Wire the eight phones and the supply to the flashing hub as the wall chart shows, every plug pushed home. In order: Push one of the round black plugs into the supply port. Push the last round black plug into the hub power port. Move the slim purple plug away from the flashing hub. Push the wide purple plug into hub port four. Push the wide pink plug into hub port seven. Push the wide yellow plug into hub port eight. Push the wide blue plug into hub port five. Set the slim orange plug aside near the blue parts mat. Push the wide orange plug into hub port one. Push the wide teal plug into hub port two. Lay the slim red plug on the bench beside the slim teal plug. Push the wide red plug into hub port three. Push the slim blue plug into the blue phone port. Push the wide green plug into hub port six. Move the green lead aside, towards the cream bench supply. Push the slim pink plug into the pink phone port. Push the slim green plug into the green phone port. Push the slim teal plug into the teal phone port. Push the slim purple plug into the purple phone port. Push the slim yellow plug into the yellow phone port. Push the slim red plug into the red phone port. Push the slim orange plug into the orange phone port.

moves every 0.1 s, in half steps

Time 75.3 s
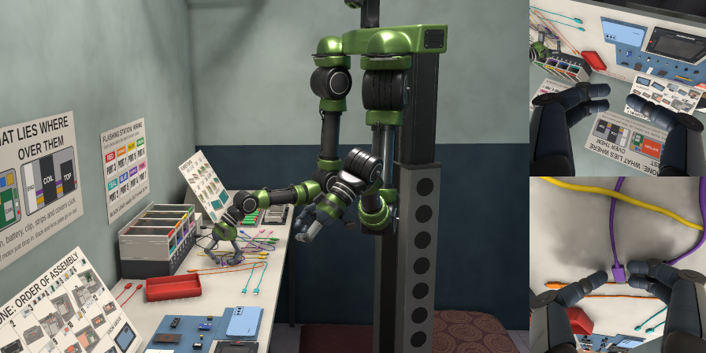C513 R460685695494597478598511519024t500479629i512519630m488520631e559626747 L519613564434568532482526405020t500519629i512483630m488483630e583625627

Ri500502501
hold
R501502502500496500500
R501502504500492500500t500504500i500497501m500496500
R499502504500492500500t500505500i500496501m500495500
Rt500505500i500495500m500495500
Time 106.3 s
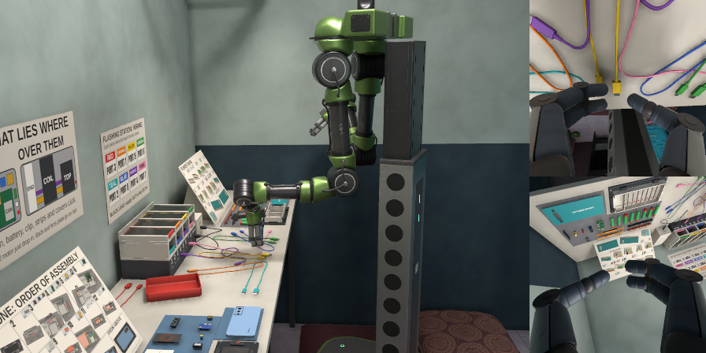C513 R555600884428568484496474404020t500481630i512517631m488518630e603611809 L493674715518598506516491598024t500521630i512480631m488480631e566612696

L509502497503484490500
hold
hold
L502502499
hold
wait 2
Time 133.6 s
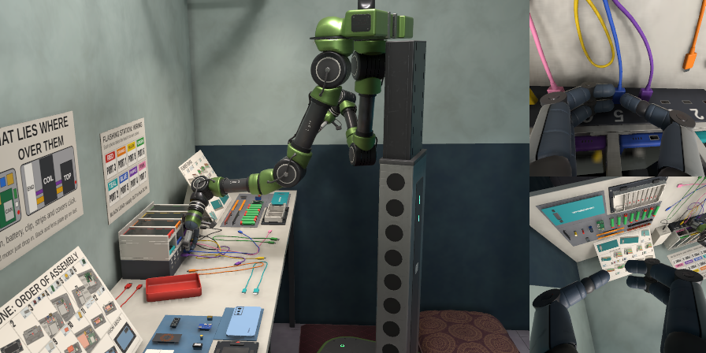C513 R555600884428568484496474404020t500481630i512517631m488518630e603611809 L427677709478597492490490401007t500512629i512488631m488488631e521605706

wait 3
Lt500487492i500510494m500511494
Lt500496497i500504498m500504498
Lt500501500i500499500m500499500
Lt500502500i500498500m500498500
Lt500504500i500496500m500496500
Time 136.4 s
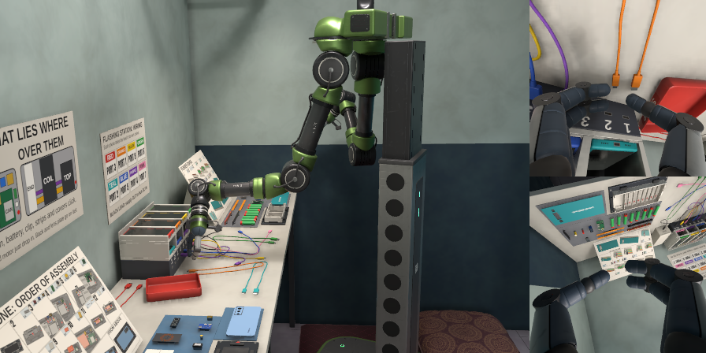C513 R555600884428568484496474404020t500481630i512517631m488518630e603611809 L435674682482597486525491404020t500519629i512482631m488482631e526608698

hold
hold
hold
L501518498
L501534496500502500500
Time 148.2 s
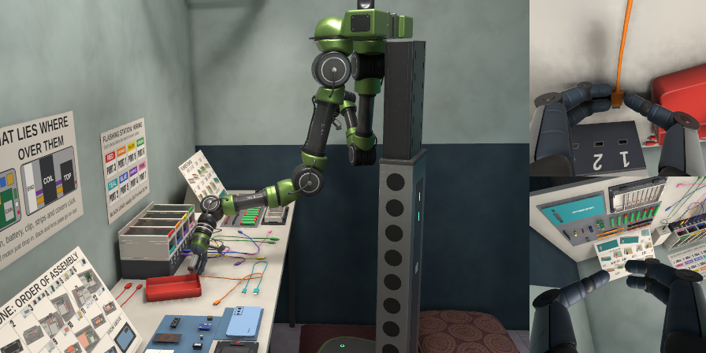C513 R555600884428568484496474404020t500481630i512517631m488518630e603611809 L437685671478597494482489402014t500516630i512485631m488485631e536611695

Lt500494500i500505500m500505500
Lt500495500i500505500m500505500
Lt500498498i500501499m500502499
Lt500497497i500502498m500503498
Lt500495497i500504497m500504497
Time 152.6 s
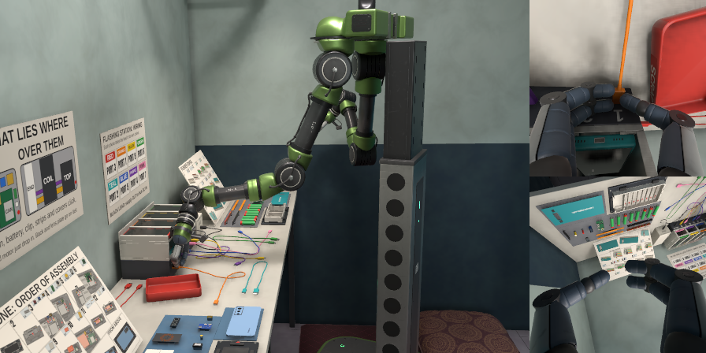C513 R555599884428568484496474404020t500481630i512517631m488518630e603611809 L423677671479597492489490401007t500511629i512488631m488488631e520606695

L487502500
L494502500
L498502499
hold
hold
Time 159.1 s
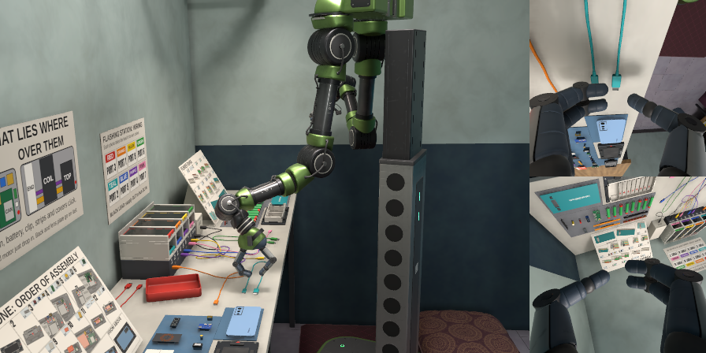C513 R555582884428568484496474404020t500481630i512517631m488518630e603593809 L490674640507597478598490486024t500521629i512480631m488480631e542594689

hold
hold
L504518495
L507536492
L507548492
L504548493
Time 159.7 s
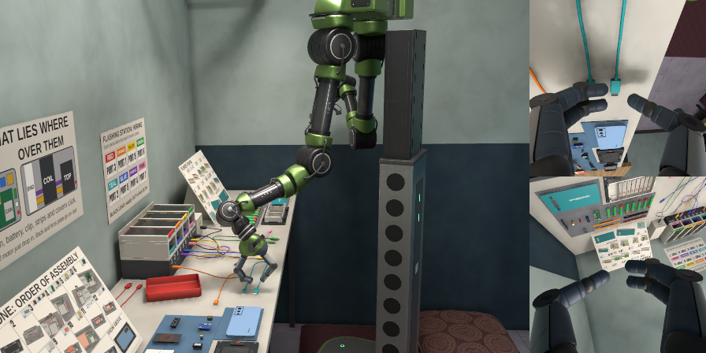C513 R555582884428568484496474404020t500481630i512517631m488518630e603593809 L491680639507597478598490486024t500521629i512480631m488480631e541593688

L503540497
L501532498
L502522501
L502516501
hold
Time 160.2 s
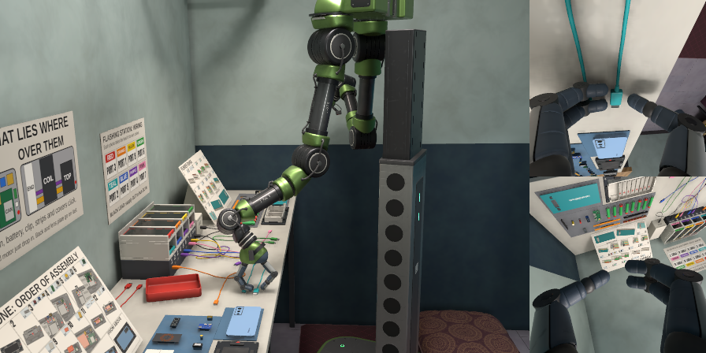C513 R555582884428568484496474404020t500481630i512517631m488518630e603593809 L490685639507597478598490486024t500521629i512480630m488480631e538593687

L501506498
hold
L501504498501498498500
hold
hold
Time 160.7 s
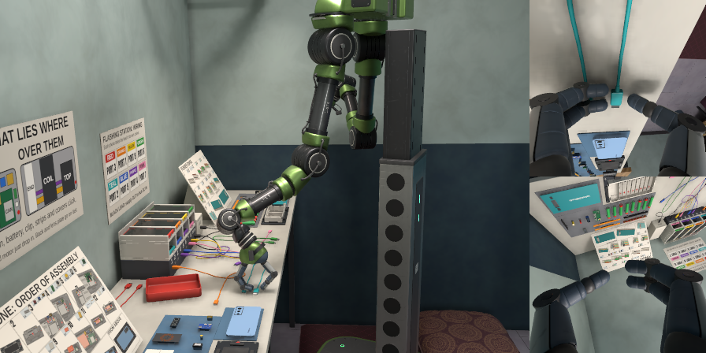C513 R555582884428568484496474404020t500481630i512517631m488518630e603593809 L490685639507597478599490486024t500521629i512481630m488480631e537592686

Li500499501
Lm500499500
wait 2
L501504496
L502502494t500496500i500503501m500504500
Lt500495500i500504500m500505500
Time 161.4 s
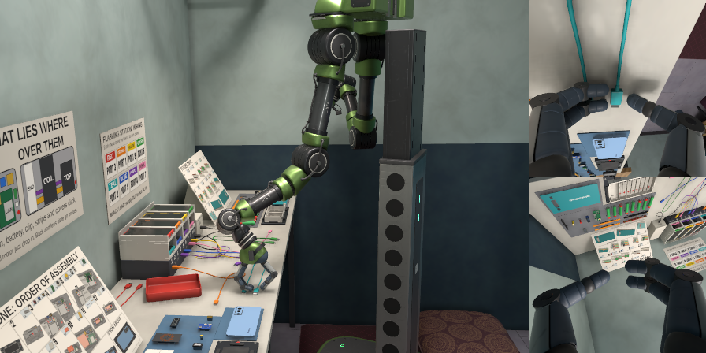C513 R555582884428568484496474404020t500481630i512517631m488518630e603593809 L490685639507597478599490486021t500519629i512481631m488482630e537592686

Lt500495500i500505500
Lt500495500i500505500m500505500
Lt500495500i500505500m500505500
Lt500495500i500505500m500505500
Lt500495500i500505500m500505500
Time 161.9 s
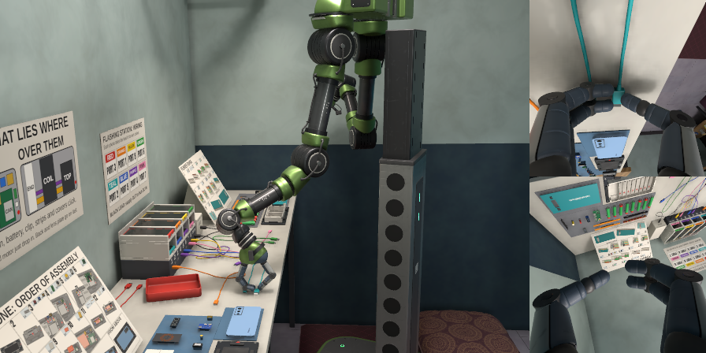C513 R555582884428568484496474404020t500481630i512517631m488518630e603593809 L490685638507597478599489486008t500512629i512487631m488488631e537592686

Lt500495500i500501500m500500499
Lt500500499i500501499m500501499
Lt500495496i500505497m500505497
Lt500491493i500509495m500509495
Lt500487491i500511494m500512494
hold
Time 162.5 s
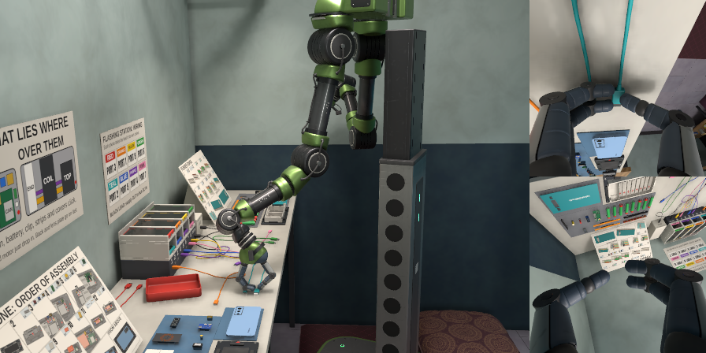C513 R555582884428568484496474404020t500481630i512517631m488518630e603593809 L490685638508597478598489486007t500511629i512487631m488488631e537592686

hold
L502498501t500484489i500513493m500514493
L501492502t500484488m500514492
L500478506i500514492
L495464511500504500500
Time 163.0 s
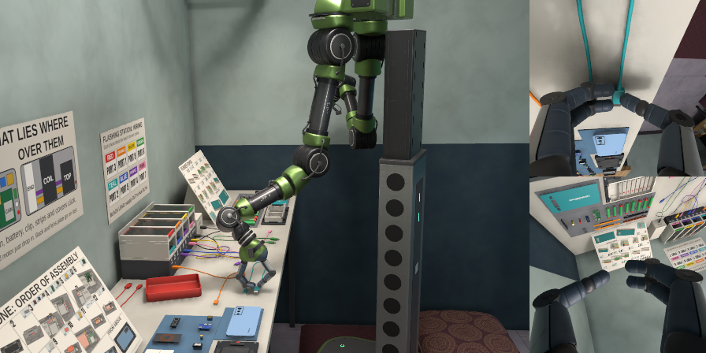C513 R554582884428568484496474404020t500481630i512517631m488518630e603593809 L490682639508597478598489486007t500511629i512488631m488488631e538593687

L470450524502520501500
L441442537503538503500
L414438551503556505500
L403442559503564505500
L397452565501570504500
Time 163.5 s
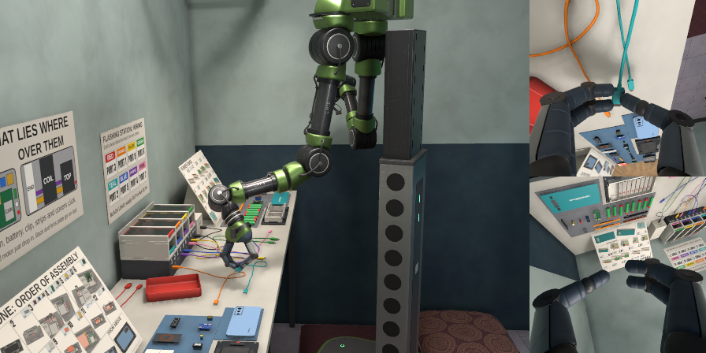C513 R555582884428568484496474404020t500481630i512517631m488518630e603593809 L474669649497598479588492453007t500511629i512488631m488488631e541593691

L394464568501574504500
L391478572499578504500
L390490574499582504500
L393506572498582501500
L395522573496582499500
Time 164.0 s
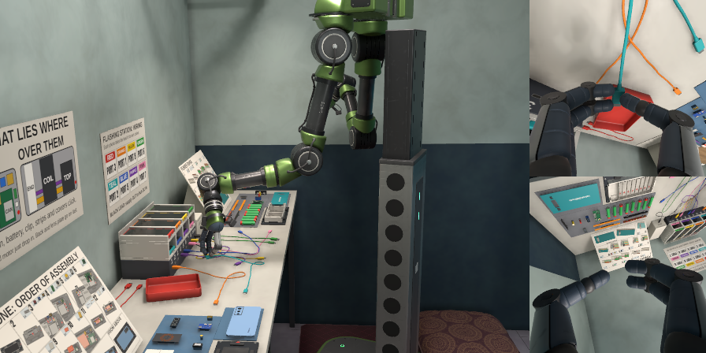C513 R555582884428568484496474404020t500481630i512517631m488518630e603593809 L449666666484597483544492410007t500511629i512488631m488488631e535592694

L397542571496582499500
L407556568496580499500
L430554554498564499500
L451542539500546500500
L472528523502528501500
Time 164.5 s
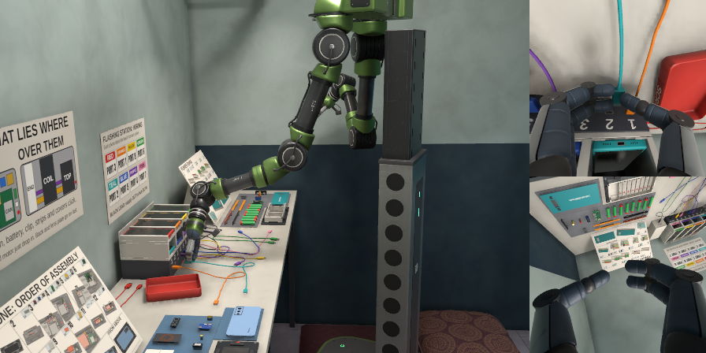C513 R554582884428568484496474404020t500481630i512517631m488518630e603593809 L432676679480597490495489401007t500511629i512488631m488488631e523589697

L486518512501516502500
L495510503501508502500
L498504499
hold
hold
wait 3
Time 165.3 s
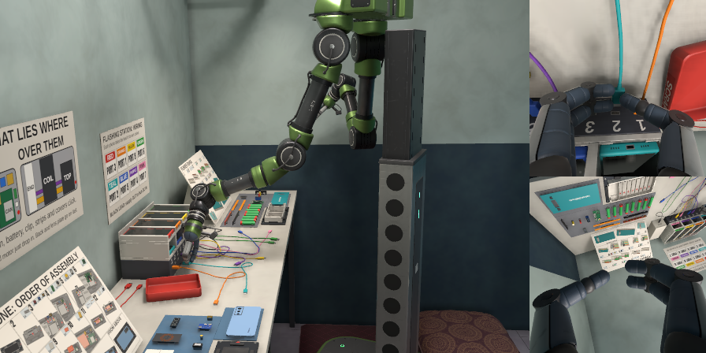C513 R555582884428568484496474404020t500481630i512517631m488518630e603593809 L430677680478597492490490401007t500511629i512488631m488488631e522589697

L496500501
L487500502
L482500503
L483502501
L487502500
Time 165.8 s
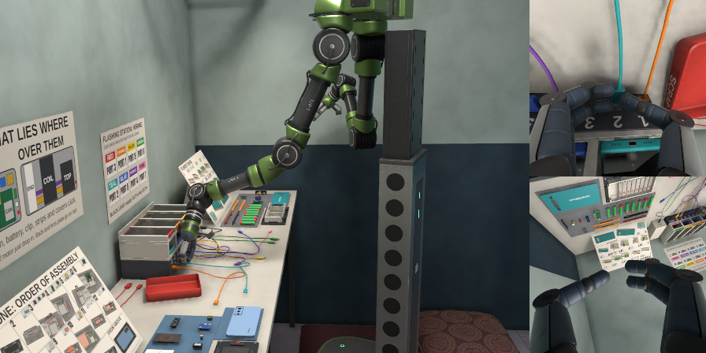C513 R554582884428568484496474404020t500481630i512517631m488518630e603593809 L427677681478597492490490401007t500511629i512488631m488488631e519587698

L487502500
L490500499
L492500500
L490500499
L487500500
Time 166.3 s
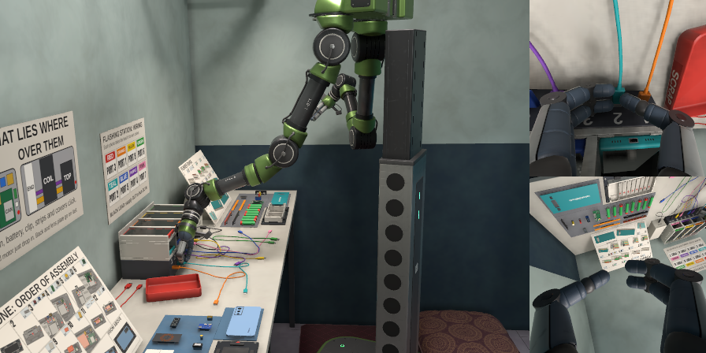C513 R555582884428568484496474404020t500481630i512517631m488518630e603593809 L425677681479597492490489401007t500511629i512488631m488488631e516586698

L485500502
L485500502
L483500501
L481500501
L483500501
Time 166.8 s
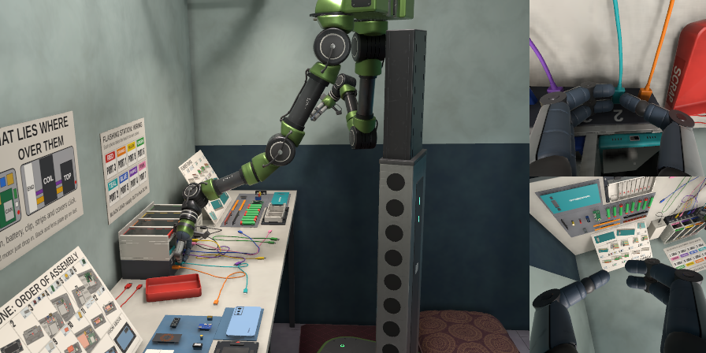C513 R555582884428568484496474404020t500481630i512517631m488518630e603593809 L424677681479597492490489401007t500511629i512488631m488488631e513584698

hold
hold
hold
L494500500
L500500500
hold
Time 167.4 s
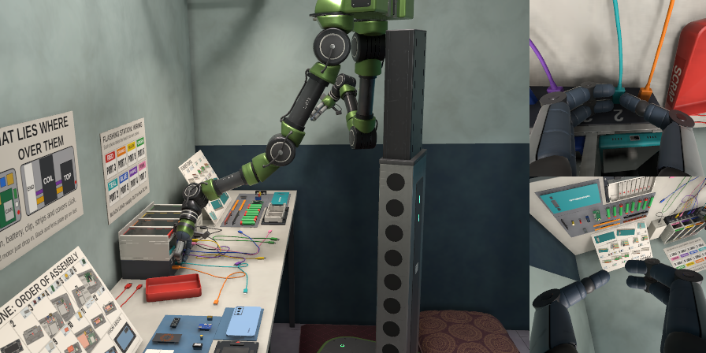C513 R555582884428568484496474404020t500481630i512517631m488518630e603593809 L424677681478597492489489401007t500511629i512488631m488488631e513585698

hold
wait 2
Lt500491495i500507496m500508496
Lt500500499i500501500m500501500
Lt500502500i500499500m500499500
Lt500503500i500497500m500497500
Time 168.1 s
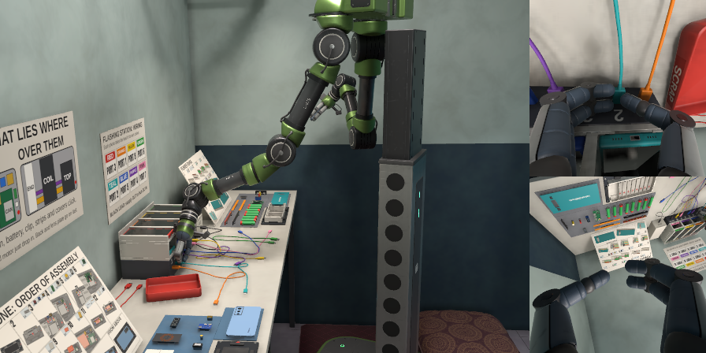C513 R555582884428568484496474404020t500481630i512517631m488518630e603593809 L424677681478597492489489401008t500512629i512487631m488488631e514585698

Lt500504500i500495500m500495500
Lt500508500i500492500m500491500
Li500494500m500490500
L500502500m500491500
hold
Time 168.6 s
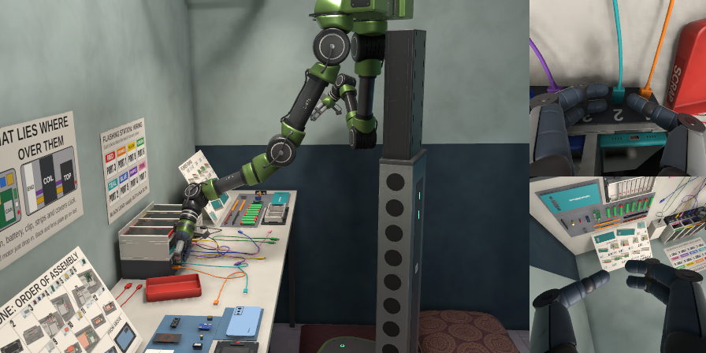C513 R555582884428568484496474404020t500481630i512517631m488518630e603593809 L424677681478597492489489401024t500520629i512480631m488478630e514585698

Lm500496501
L502494501
L508482500
L515466500m500499501
L519456499m500501500
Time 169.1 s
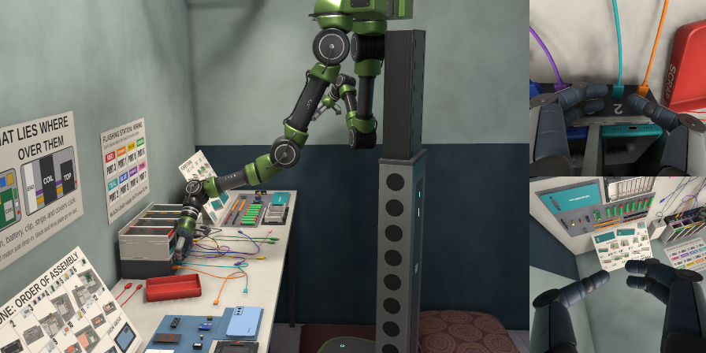C513 R554582884428568484496474404020t500481630i512517631m488518630e603593809 L425673681478597492489489401026t500521629i512480631m488476631e517586698

L528440512500506492500t500510501i500491500m500493500
L543420532499514477500m500494500
L543400552503522468500t500509500
L526384566510528466500
L499374573519528470500
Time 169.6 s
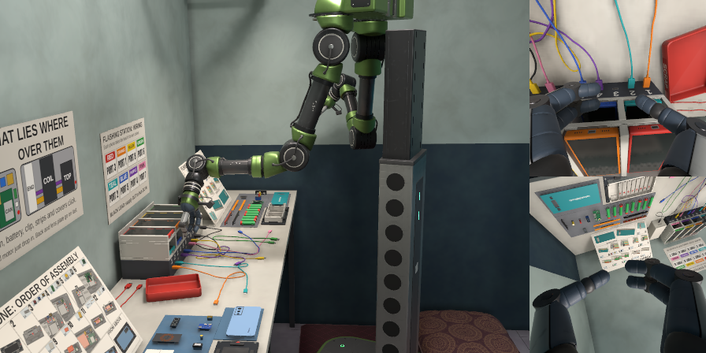C513 R555582884428568484496474404020t500481630i512517631m488518630e603593809 L432652691495600497475496403044t500531630i512471631m488470631e525590699

L473372575525530474500
L455372574527530479500
L445376571529532481500
L439376571528534483500
L437378571527536485500
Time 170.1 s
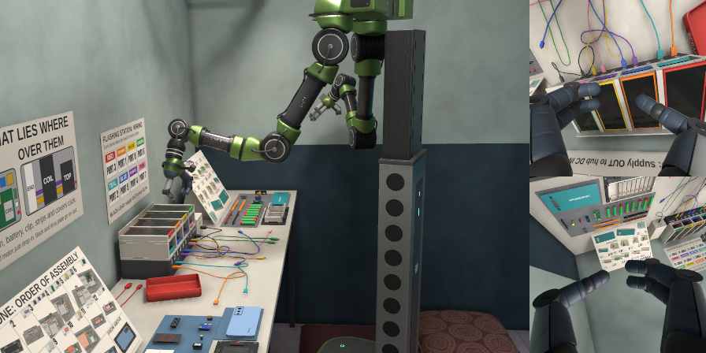C513 R554582884428568484496474404020t500481630i512517631m488518630e603593809 L422623708512598516453520414044t500532629i512471631m488470631e510583702

L437376571526538489500
L438376569524540490500
L444386561521538494500
L456408549518530497500
L472438531513520500500
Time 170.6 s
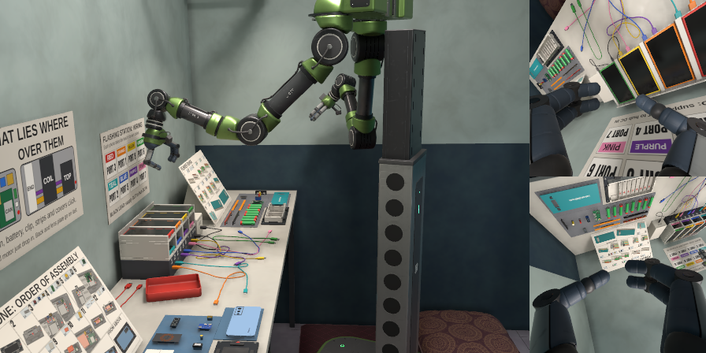C513 R554582884428568484496474404020t500481630i512517631m488518630e603593809 L409598722524593527433536434044t500532629i512471631m488470631e490568706

L487468515506510500500
hold
hold
L502502499
hold
B499502500
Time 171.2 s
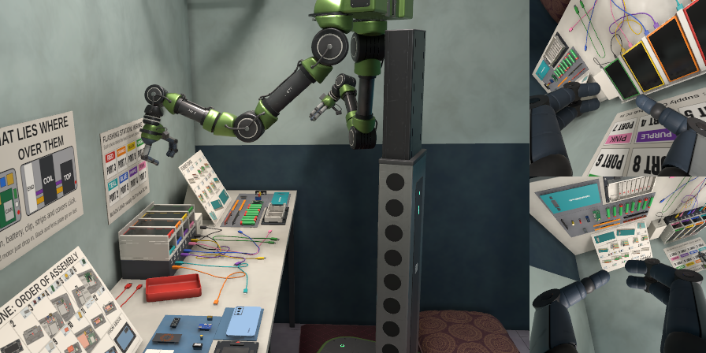C513 R555582884428568484496474404020t500481630i512517631m488518630e603593809 L408596724525593527432537437044t500532629i512471631m488470631e488565706

B496508501
B492517501
B488526502
B485535503
B481542504
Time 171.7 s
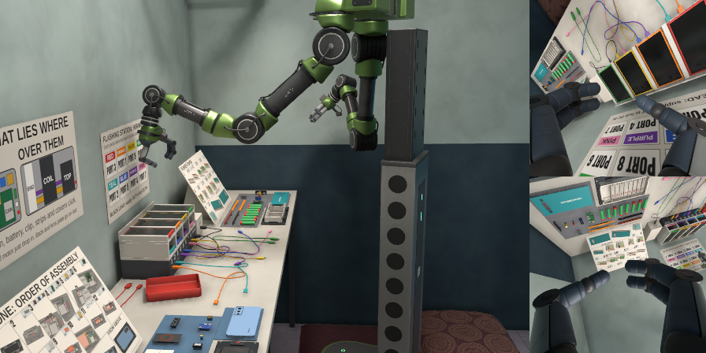C513 R554582873428568483497473404020t500481630i512517631m488518630e602594797 L408596711524593527432536436044t500532629i512471631m488470631e488565693

B478549504
B476554505
B474557505
B472559505
B472561505
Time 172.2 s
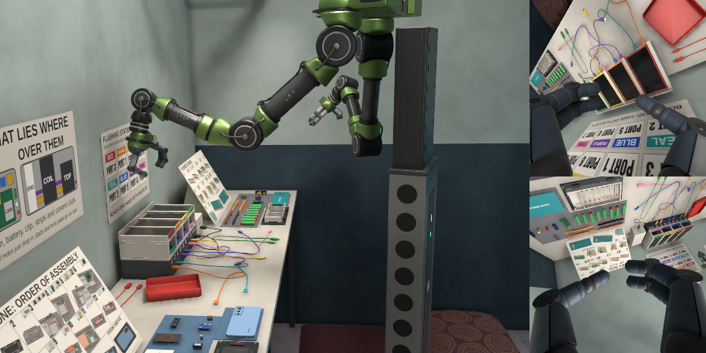C513 R550582839429568482499474404020t500481630i512517631m488518630e600593765 L407596675524593528433537435044t500532629i512471631m488470631e488565659

B472562506
B473561506
B474558505
B476554504
B478548504
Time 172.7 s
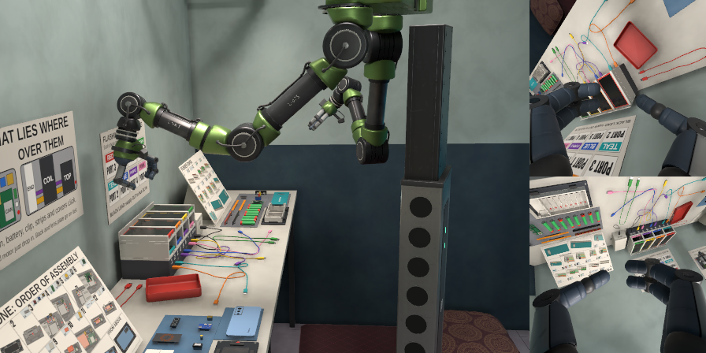C513 R546581802429568481501474403020t500481630i512517631m488518630e598593729 L407596635523593529435537434044t500532629i512471631m488470631e488565622

B481542504
B484535503
B487527502
B491518502
B496509501
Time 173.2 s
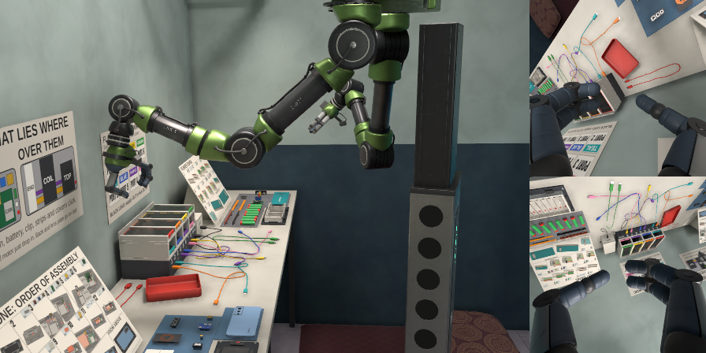C513 R545581782429568480502474403020t500481630i512517631m488518630e598593710 L408596613523593529435537433044t500532629i512471631m488470631e488565601

B498507495
B495515481
B490529463
B486542449
B484550441
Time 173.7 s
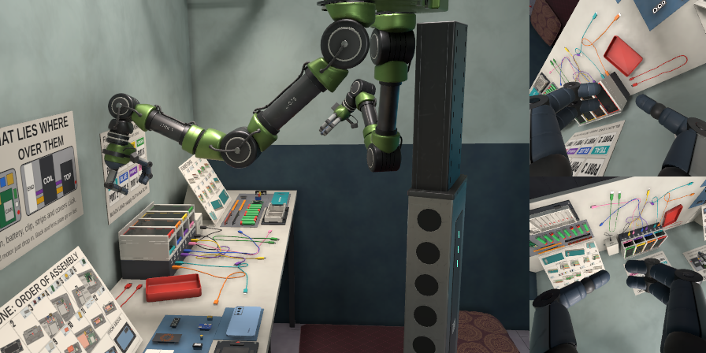C513 R559583777428568487492473404020t500481630i512517631m488518630e604594697 L405596623526593526429536440044t500532629i512471631m488470631e484565599

B483552438
B484549442
B487540452
B492527467
B497511484
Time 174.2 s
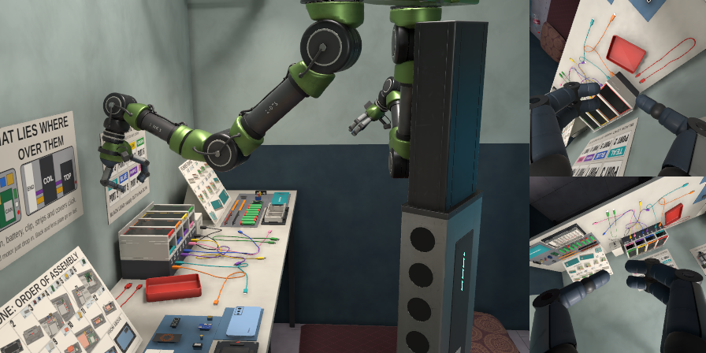C513 R582580751427568502474475407020t500481630i512517631m488518630e612593672 L402595629530593522419537455044t500532629i512471631m488470631e475564599

hold
hold
hold
hold
hold
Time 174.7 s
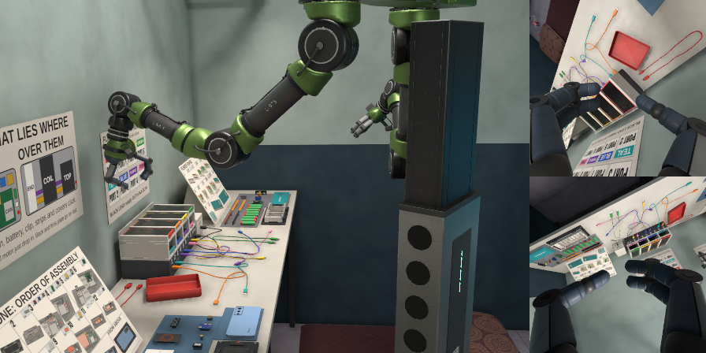C513 R584582755426568502473474407020t500481630i512517631m488518630e612593671 L403595634530593521418536455044t500532629i512471631m488470631e475564599

hold
hold
hold
hold
hold
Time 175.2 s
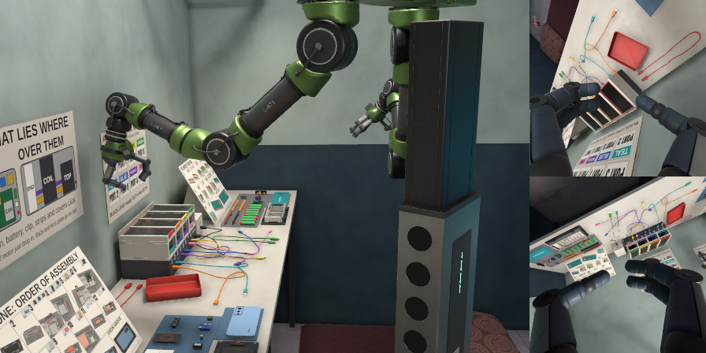C513 R583582755427568502473474407020t500481630i512517631m488518630e612593672 L402596634530593521418537455044t500532629i512471631m488470631e475564599

hold
hold
R498506501 L498508501
R498516506e500512494 L498514506e498512493
R500528508e500524494 L500524508e498524493
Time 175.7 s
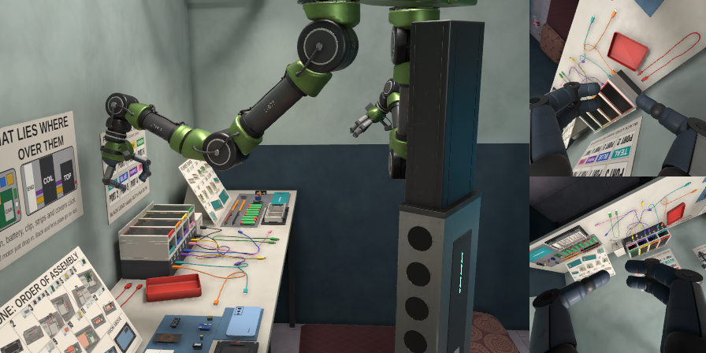C513 R583582754427568502473474407020t500481630i512517631m488518630e612594671 L402596633530593521419537455044t500532629i512471631m488470631e475565599

R500536506e499534496 L502532507e498536493
R501544504e500542494 L501540504e498544493
R501552502e498548491 L499550504e498550491
R499560502e500552487 L499560502e500554492
R499564504e498552485 L499566504e500554492
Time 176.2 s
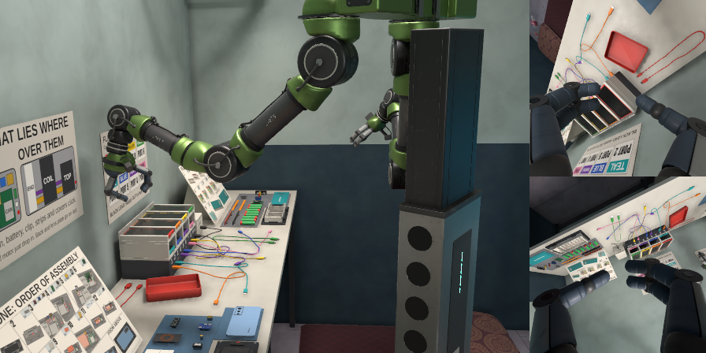C513 R584592754427568502473474407020t500481630i512517631m488518630e612603671 L403606634530593521418537455044t500532629i512471631m488470631e475574599

R499562504e498550487 L499562504e500554492
R501556504e498550491 L499554504e498552491
R501554504e500550494 L499550504e498552491
R501554504e500552494 L499552502e498552491
R499556504e498552493 L499554502e498552491
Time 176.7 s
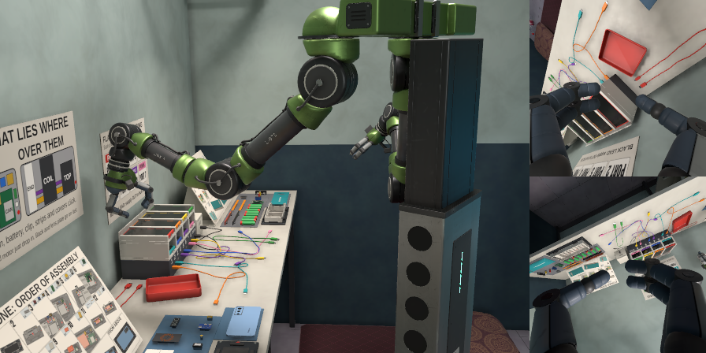C513 R584604754427568502473474407020t500481630i512517631m488518630e612614670 L403618634530593521418537455044t500532629i512471631m488470631e476586599

R499552504e500552494 L499552502e498552493
R499554504e500552494 L499552504e500552494
R501556504e498552493 L499554504e500552494
R501556504e498552493 L501554504e500552494
R501552504e500550494 L501552504e500552494
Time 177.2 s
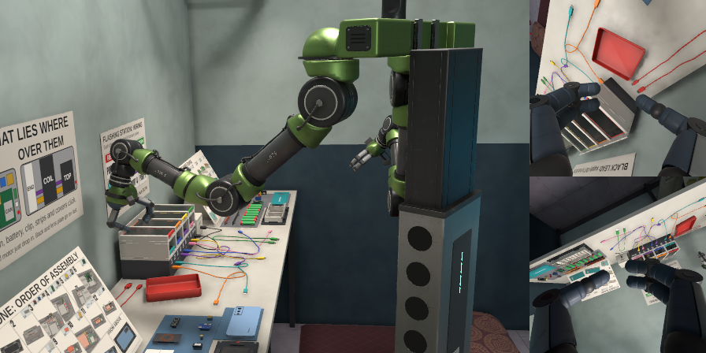C513 R583616754427568502473474407020t500481630i512517631m488518630e612626670 L402630634530593521419537455044t500532629i512471631m488470631e476597599

R499550502e499550496 L501548504e498550493
R499552502e500550494 L499552504e498552493
R499556504e498552491 L499554504e498552493
R499554504e500550494 L499554502e498552493
R499554504e500550494 L499552502e500552494
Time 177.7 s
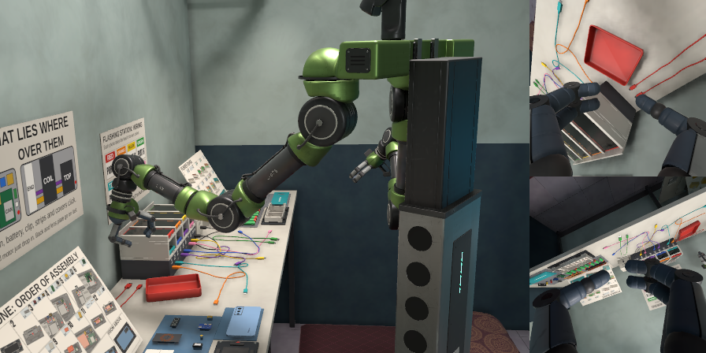C513 R583627754427568502473474407020t500481630i512517631m488518630e612637670 L403641634530593521419537455044t500532629i512471631m488470631e476608599

R501552502e499550496 L499550502e498550493
R501552504e499550496 L499550504e498550493
R501552504e499550496 L499550504e498550493
R499554504e500550494 L499554504e500552494
R499556502e498550493 L499554502e500552494
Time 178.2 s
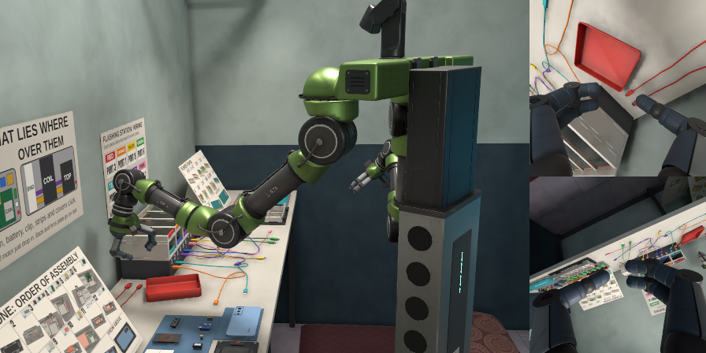C513 R583638754427568502473474407020t500481630i512517631m488518630e612648670 L402652634530593521418537455044t500532629i512471631m488470631e476619599

R499554502e500550494 L499554502e500552494
R499552502e499550496 L499552502e500552494
R501552504e499550496 L501552502e500552494
R501552504e499550496 L501550504e500550494
R501548504e501548498 L499546504e497548495
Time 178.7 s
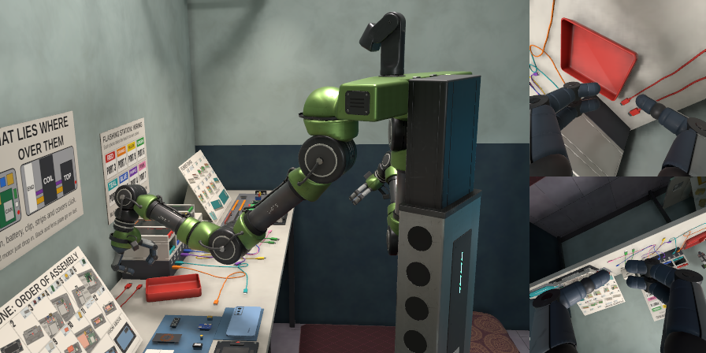C513 R583649754427568502473474407020t500481630i512517631m488518630e612659670 L403663634530593521419537455044t500532629i512471631m488470631e476631599

R499540504e501548504 L499538504e495546494
R499530502e501538504 L499528502e495538494
R499520502e500524500 L499518502e497524495
hold
hold
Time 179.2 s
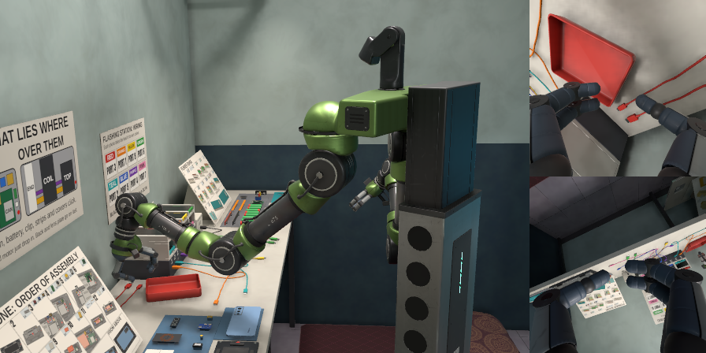C513 R583654754427568502473474407020t500481630i512517631m488518630e612667671 L403668634530593521418537455044t500532629i512471631m488470631e475638599

hold
L498508522505518497500
L495510544510536495500
L492514569517558493500
L493516579521568494500
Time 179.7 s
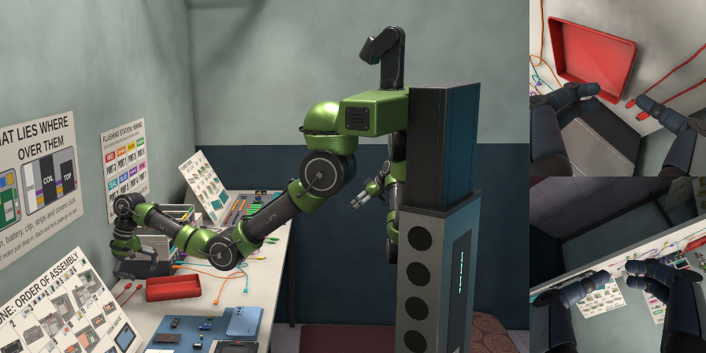C513 R583655754427568502473474407020t500481630i512517631m488518630e612666671 L402670640537591519413541473044t500532629i512471631m488470631e473634601

L495520572521562494500
L498520554518546495500
L500516534511528497500
L500510521508514500500
L500506513504506501500
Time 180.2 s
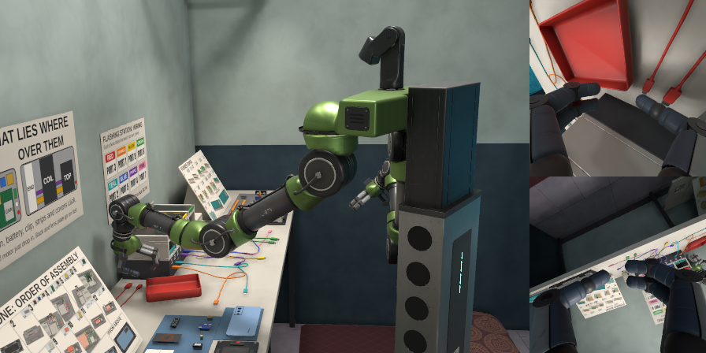C513 R583655754427568502473474407020t500481630i512517631m488518630e612667671 L402673650546587515411546509044t500532629i512471631m488470631e469627605

hold
hold
L499504502
hold
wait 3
L498504506
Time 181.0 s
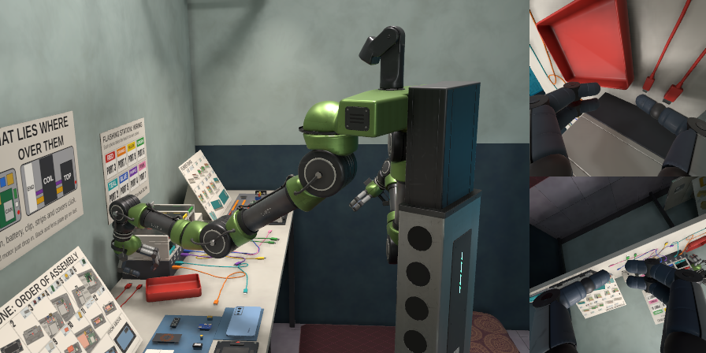C513 R583655754427568502473474407020t500481630i512517631m488518630e612667671 L402673651546587516411545510044t500532629i512471631m488470631e469628605

hold
hold
hold
L499522502
L499540502501500498500
L499548502
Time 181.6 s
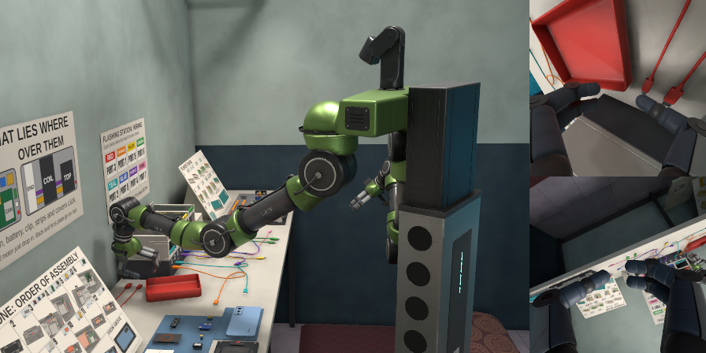C513 R583655754427568502473474407020t500481630i512517631m488518630e612667671 L402676651546587516411545510044t500532629i512471631m488470631e469627605

L499540502
L499530502
L499520502
L499512504
L499510502t500501501
